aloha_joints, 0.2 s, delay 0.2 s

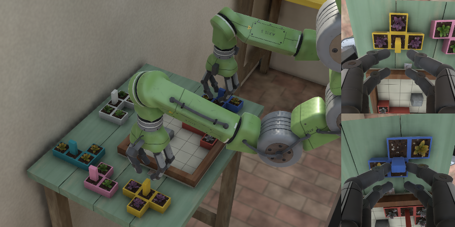R joints -5 -46 69 76 137 124 -23, 368 -173 65, 0 0 -100, -96 27 0, 20, tips 18 -17 147, 18 19 147, -18 17 147, -18 -17 147. L joints 5 -17 49 79 121 146 -76, 450 233 104, 0 0 -100, 98 -21 0, 25, tips 18 21 147, 18 -21 147, -18 -21 147, -18 21 147. Torso joints 822. Base. Camera 162 1021 1005, 22 -73 -65, -95 -31 3
[0.095, -0.288, 0.858, 1.384, 2.117, 2.551, -1.331, 0.20, 0.018, 0.021, 0.147, 0.018, -0.021, 0.147, -0.018, -0.021, 0.147, -0.018, 0.021, 0.147, -0.089, -0.796, 1.209, 1.324, 2.385, 2.160, -0.396, 0.16, 0.018, -0.017, 0.147, 0.018, 0.019, 0.147, -0.018, 0.017, 0.147, -0.018, -0.017, 0.147, 0.822, 0.000, 0.000, 0.000]

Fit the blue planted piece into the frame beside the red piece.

[0.095, -0.288, 0.857, 1.384, 2.117, 2.551, -1.331, 0.20, 0.018, 0.021, 0.147, 0.018, -0.021, 0.147, -0.018, -0.021, 0.147, -0.018, 0.021, 0.147, -0.088, -0.795, 1.201, 1.327, 2.391, 2.151, -0.390, 0.17, 0.018, -0.017, 0.147, 0.018, 0.020, 0.147, -0.018, 0.010, 0.147, -0.018, -0.010, 0.147, 0.822, 0.000, 0.000, 0.000]
